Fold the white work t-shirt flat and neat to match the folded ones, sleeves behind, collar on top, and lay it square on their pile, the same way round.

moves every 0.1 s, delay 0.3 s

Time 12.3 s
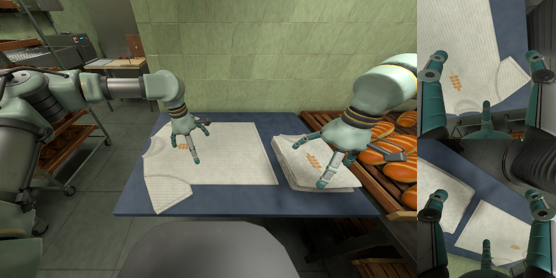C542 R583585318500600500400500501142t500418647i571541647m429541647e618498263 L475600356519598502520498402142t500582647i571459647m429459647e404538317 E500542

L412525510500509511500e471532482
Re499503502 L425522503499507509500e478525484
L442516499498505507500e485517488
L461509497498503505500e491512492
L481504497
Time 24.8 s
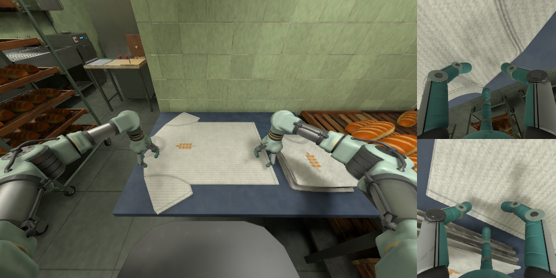C542 R572640368500600500500500600062t500461646i534519646m466519646e607574307 L421640368500600500500500400061t500538646i534480646m466480646e388573306 E500542

R499505499 L501505499
R499506499 L501505499
R500505499 L500506499
R499504499 L500505499
R499504499 L500504499
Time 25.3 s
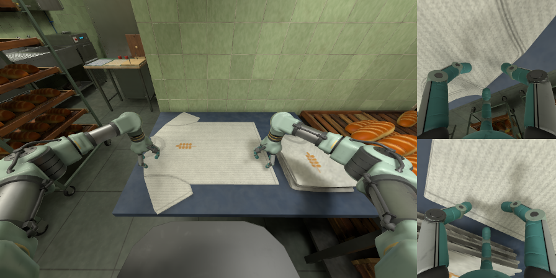C542 R572642368500600500500500600062t500461646i534519646m466519646e607575307 L422642368500600500500500400061t500538646i534480646m466480646e388574306 E500542

R500503499 L501503499
R500502499
hold
hold
hold
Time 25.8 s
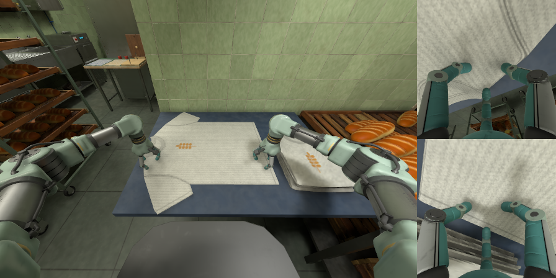C542 R572645368500600500500500600062t500461646i534519646m466519646e606577306 L422645368500600500500500400061t500538646i534480646m466480646e389576306 E500542

L500499498
R500500499 L500500498
R500501499 L500502499
R500502498 L500502499
hold
Rm500501501
R500501499
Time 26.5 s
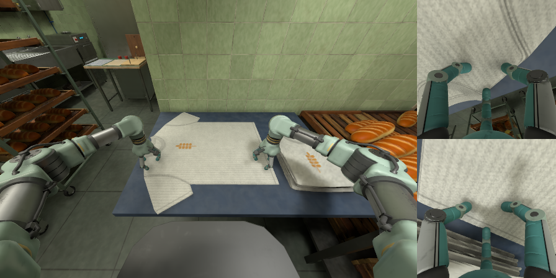C542 R572646368500600500500500600062t500461646i534519646m466519646e606577307 L422646368500600500500500400061t500538646i534480646m466480646e389576306 E500542

Ri501500501
hold
Rt500504501i497499501m503498501 Lt500496500i497502500m503502500
Rt500504500i496498500m504498500 Li496503500m504503500
R499501499t500505500i495498500 L501500499t500496500
Rt500506500i495497500m505498500 Lt500496500i496502500m504503500
R498501498i495497500m504498500 L502500499t500496500i496502500m504502500
Rt500505500i495497500m504498500 Lt500496500i496502500m504502500
